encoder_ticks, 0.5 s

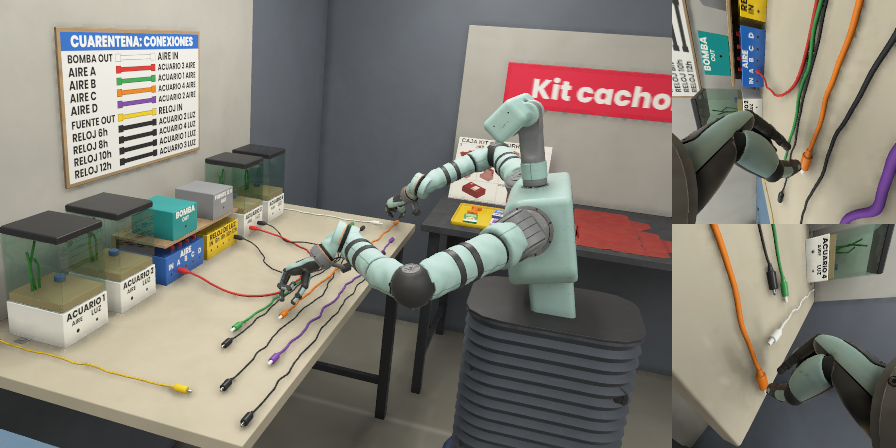R joints 78 93 -82 112 57 -75 70, 541 -479 859, 0 -60 -80, 100 0 0, 9, tips 13 24 104, 13 54 105, 6 36 62. L joints 59 64 -45 104 58 -102 63, 607 358 859, 6 59 -80, -100 9 -1, 9, tips 12 -24 104, 13 -54 106, 5 -37 62. Torso joints 164. Base. Camera 80 1648 1501, 29 -91 -30, -94 -33 7
2931,3112,1113,3321,2698,1191,2844,9,13,24,104,13,54,105,6,36,62,2720,2780,1541,3230,2709,883,2760,9,12,-24,104,13,-54,106,5,-37,62,164,0,0,2048

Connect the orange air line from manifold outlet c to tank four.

2907,3067,1100,3314,2644,1136,2888,9,12,23,105,13,54,105,5,37,62,2710,2751,1507,3215,2645,856,2780,9,12,-24,104,12,-55,105,5,-37,62,164,0,0,2048
